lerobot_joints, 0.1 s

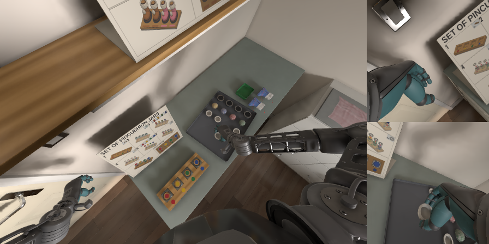R joints 43 78 -102 129 -7 -52 98, 329 -295 122, 1 -1 -100, 100 -2 1, 44, tips 15 16 124, 23 74 125, 6 75 125, -10 41 61. L joints -23 117 -41 138 -12 -45 134, 296 428 209, 0 2 -100, -96 -28 -1, 29, tips 15 -25 124, 24 -69 125, 6 -69 126, -10 -40 66. Torso joints 613. Base. Head -19 69. Camera 213 -18 872, 34 -12 -93, -33 -94 0
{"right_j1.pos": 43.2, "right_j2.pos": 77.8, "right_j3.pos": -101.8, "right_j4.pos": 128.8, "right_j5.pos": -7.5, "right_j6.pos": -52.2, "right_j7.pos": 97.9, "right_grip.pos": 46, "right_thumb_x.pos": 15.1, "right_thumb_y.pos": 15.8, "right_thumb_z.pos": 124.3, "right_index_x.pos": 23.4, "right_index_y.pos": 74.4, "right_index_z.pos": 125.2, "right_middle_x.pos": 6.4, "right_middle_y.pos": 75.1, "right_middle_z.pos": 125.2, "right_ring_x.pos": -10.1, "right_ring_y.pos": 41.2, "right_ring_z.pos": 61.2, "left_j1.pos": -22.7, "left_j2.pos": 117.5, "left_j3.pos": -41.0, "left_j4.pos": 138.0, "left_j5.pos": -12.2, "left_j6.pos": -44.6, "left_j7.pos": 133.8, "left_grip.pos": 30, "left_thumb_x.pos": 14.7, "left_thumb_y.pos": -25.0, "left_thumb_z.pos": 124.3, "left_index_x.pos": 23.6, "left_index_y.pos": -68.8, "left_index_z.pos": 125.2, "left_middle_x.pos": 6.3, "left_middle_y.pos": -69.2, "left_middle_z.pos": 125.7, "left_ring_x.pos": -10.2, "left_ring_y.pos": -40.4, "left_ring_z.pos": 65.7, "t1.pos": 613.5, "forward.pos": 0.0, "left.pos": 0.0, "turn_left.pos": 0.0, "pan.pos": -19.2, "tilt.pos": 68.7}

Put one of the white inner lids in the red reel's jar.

{"right_j1.pos": 40.0, "right_j2.pos": 71.8, "right_j3.pos": -102.2, "right_j4.pos": 132.2, "right_j5.pos": -10.1, "right_j6.pos": -61.3, "right_j7.pos": 98.8, "right_grip.pos": 31, "right_thumb_x.pos": 15.3, "right_thumb_y.pos": 20.2, "right_thumb_z.pos": 123.8, "right_index_x.pos": 23.9, "right_index_y.pos": 72.5, "right_index_z.pos": 124.5, "right_middle_x.pos": 6.4, "right_middle_y.pos": 72.7, "right_middle_z.pos": 124.6, "right_ring_x.pos": -10.0, "right_ring_y.pos": 41.3, "right_ring_z.pos": 61.2, "left_j1.pos": -22.7, "left_j2.pos": 117.5, "left_j3.pos": -41.0, "left_j4.pos": 138.0, "left_j5.pos": -12.2, "left_j6.pos": -44.5, "left_j7.pos": 133.8, "left_grip.pos": 31, "left_thumb_x.pos": 14.6, "left_thumb_y.pos": -24.8, "left_thumb_z.pos": 124.4, "left_index_x.pos": 23.4, "left_index_y.pos": -69.2, "left_index_z.pos": 125.9, "left_middle_x.pos": 6.3, "left_middle_y.pos": -69.4, "left_middle_z.pos": 125.8, "left_ring_x.pos": -10.2, "left_ring_y.pos": -40.4, "left_ring_z.pos": 65.8, "t1.pos": 613.5, "forward.pos": 0.1, "left.pos": -0.2, "turn_left.pos": 0.0, "pan.pos": -19.1, "tilt.pos": 68.7}
